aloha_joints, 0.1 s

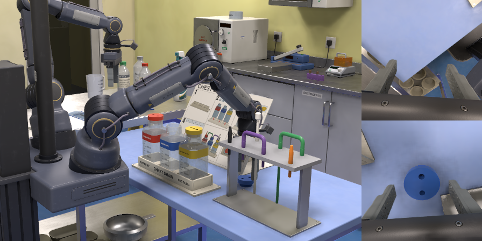R joints 27 50 19 80 -43 54 20, 539 -340 897, 0 0 -100, -15 -99 0, 80. L joints 8 5 14 105 -22 73 -34, 381 254 1142, 0 0 -100, -72 -69 1, 74. Torso joints 588. Base. Camera -694 -1498 1534, 61 75 -26, 78 -63 1
[0.146, 0.081, 0.244, 1.838, -0.379, 1.282, -0.588, 0.68, 0.478, 0.868, 0.327, 1.402, -0.751, 0.944, 0.345, 0.73, 0.588, 0.000, 0.000, 0.000]

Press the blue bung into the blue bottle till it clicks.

[0.146, 0.081, 0.244, 1.838, -0.379, 1.282, -0.588, 0.68, 0.481, 0.895, 0.314, 1.401, -0.762, 0.915, 0.349, 0.73, 0.588, 0.000, 0.000, 0.000]
